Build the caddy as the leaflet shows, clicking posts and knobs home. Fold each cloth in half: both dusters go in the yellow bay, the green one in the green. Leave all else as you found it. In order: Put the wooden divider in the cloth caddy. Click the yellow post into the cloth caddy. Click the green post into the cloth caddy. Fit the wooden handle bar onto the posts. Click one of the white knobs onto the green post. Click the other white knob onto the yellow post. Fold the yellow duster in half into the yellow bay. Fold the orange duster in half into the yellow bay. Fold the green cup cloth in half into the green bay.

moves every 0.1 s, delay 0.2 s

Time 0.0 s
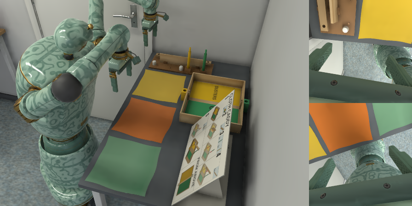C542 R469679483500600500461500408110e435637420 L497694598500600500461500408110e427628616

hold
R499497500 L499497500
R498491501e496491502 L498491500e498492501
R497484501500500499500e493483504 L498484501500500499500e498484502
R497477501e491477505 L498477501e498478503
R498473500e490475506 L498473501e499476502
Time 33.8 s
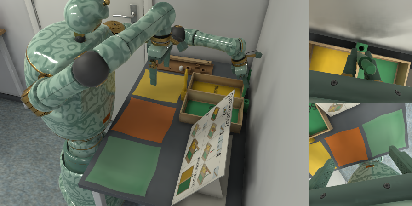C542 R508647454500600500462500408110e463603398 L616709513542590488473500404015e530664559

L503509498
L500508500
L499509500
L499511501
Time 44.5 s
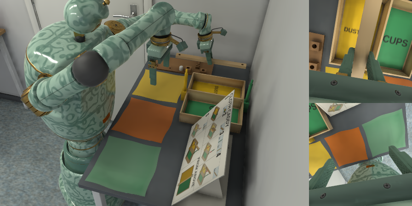C542 R508647454500600500462500407110e463603398 L575694539528596492473500404025e512660592

L510503469
L506506480
L502505491
hold
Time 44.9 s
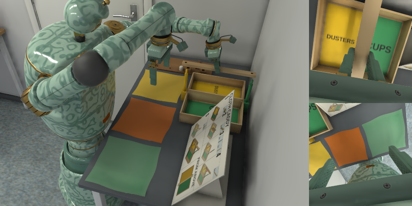C542 R508647454500600500462500407110e463603398 L580695524528596492473500404025e520662582

hold
hold
L499502500
L499506500500500499500
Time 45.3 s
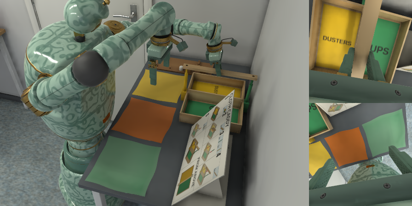C542 R508647454500600500462500407110e463603398 L580696521529595492473500404025e521663580

L499507500
L499507501
L499508500
L499511500
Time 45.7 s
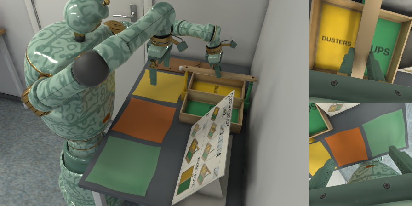C542 R508647454500600500462500407110e463603398 L580699521529595492473500404025e520664581

L499512500
L499510500
L499506500
hold
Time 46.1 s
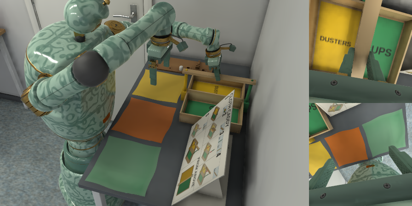C542 R508647454500600500462500407110e463603398 L580704521529595492473500404025e519666581

hold
hold
L500500500500500500521
hold
hold
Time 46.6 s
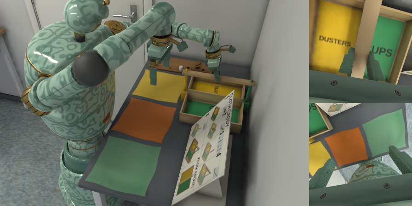C542 R508647454500600500462500407110e463603398 L580704521529595492473500404027e519666581

hold
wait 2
L499485500
L498472503
L492469515500500499500
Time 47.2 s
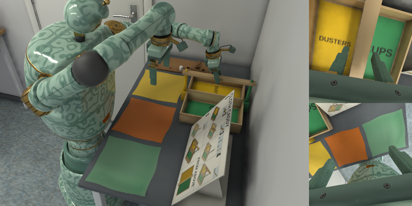C542 R508647454500600500462500407110e463603398 L580704521529595492473500404046e520666581

L485475528499500498500
L480485541499500497500
L477495548499500497500
L475502550499500497500
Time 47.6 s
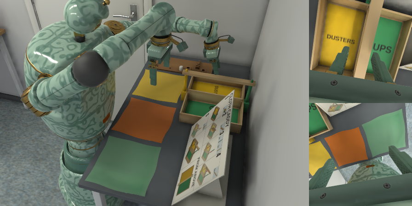C542 R508647454500600500462500407110e463603398 L577694527531595491473500404046e517661586

L474507550499500497500
L475513549499500497500
L476518548499500497500
L478522546499500497500
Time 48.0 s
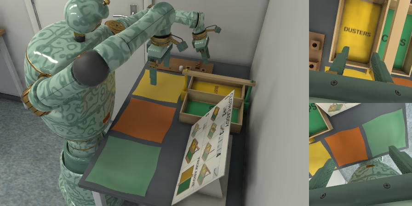C542 R508647454500600500462500407110e463603398 L566694550536593490473500404046e491651608

L478525545499500497500
L478527544499500497500
L478526543499500497500e462487506
L478527544499500497500e465491504
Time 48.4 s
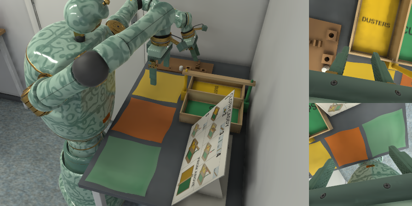C542 R508647454500600500462500408110e463603398 L557704569540591488472500404046e472639614

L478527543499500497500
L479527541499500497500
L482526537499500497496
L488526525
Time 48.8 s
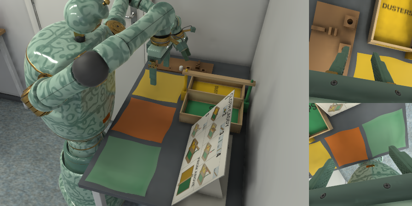C542 R508647454500600500462500407110e463603398 L547716588544589487472500404046e459636615

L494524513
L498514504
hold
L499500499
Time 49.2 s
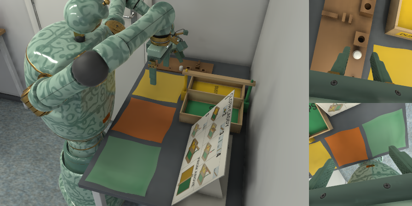C542 R508647454500600500462500407110e463603398 L543726597546588486472499404042e457637615

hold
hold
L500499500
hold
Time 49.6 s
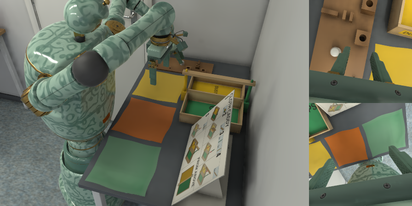C542 R508647454500600500462500407110e463603398 L543727597546588486472500404042e458638615

hold
hold
L501500509
L503499518500499499500
L504499525
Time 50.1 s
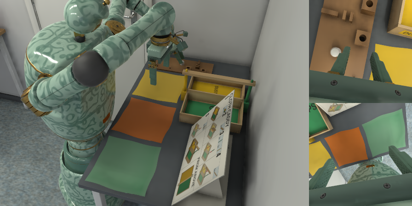C542 R508647454500600500462500407110e463603398 L543727597546588486472500404042e458638615

L504499527
L504499524
L503499518
L502500510
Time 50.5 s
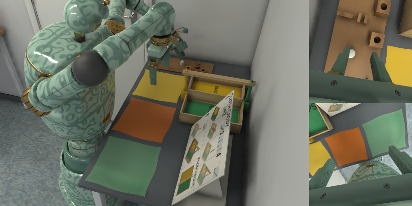C542 R508647454500600500462500407110e463603398 L545727609546588487473500404042e457640615

L500500504
hold
hold
L500508499
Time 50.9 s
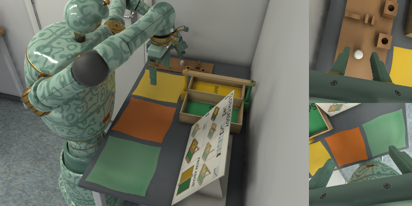C542 R508647454500600500462500407110e463603398 L545727611546588487473500404042e457641616

L500517499
L500523500501500501500
L500523500
L499519500
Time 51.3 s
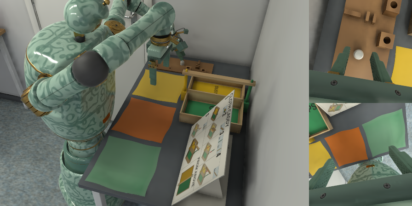C542 R508647454500600500462500407110e463603398 L545733611546588487473500404042e460643616

L499513500
L499508500
L500505500500500500460
L500502500500500500460
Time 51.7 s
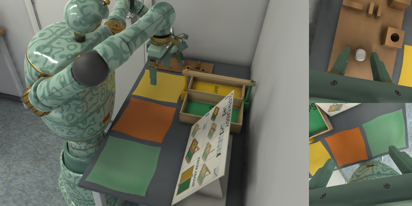C542 R508647454500600500462500407110e463603398 L545739611546588488473501404042e463645616

L500501500500500500475
hold
hold
L499490500
L500479499e487496501
